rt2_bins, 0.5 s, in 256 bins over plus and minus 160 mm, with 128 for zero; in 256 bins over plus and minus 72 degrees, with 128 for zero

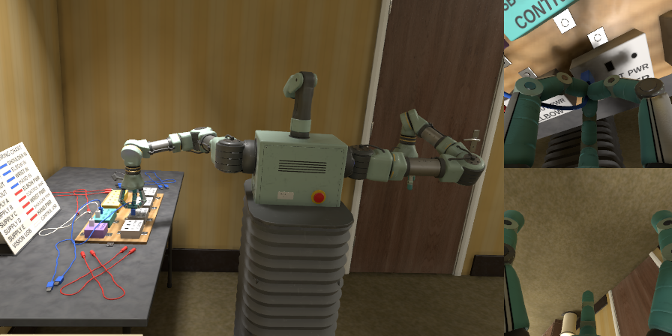R 231 -476 273, 0 0 -100, 100 0 0, 142, tips 0 -82 147, 71 41 147, -71 41 147. L 323 583 78, 0 1 -100, 100 6 0, 2, tips 0 8 130, 8 -3 133, -9 -3 132. Base. Camera -1247 273 719, 96 -10 -27, -8 -99 7

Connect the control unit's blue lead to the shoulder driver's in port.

0 128 129 128 128 128 128 0 128 128 128 128 128 128 128 128 128 128 129 133 128 128 128 217 128 144 134 148 117 138 109 117 138 128 128 128
